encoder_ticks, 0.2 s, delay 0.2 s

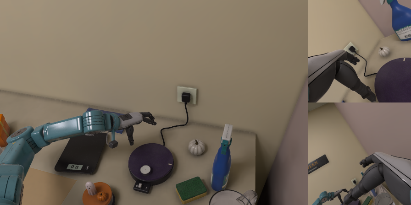R joints 37 31 -2 119 -75 53 -142, 440 -117 327, -25 97 -3, 90 24 37, 96, tips 15 -12 123, 21 106 124, 4 106 125. L joints -15 67 34 126 38 -67 46, 467 496 125, 33 12 -94, -87 -36 -35, 96, tips 15 12 123, 21 -106 124, 4 -106 125. Torso joints 293. Camera 387 -160 803, 16 76 -63, 96 -26 -7
2465,2395,2027,3405,1197,2654,433,96,15,-12,123,21,106,124,4,106,125,1881,2807,2430,3476,2480,1287,2572,96,15,12,123,21,-106,124,4,-106,125,293

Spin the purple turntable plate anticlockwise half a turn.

2465,2395,2028,3405,1198,2654,433,96,15,-12,123,21,106,124,4,106,125,1882,2816,2419,3472,2477,1287,2571,96,15,12,123,21,-106,124,4,-106,125,293
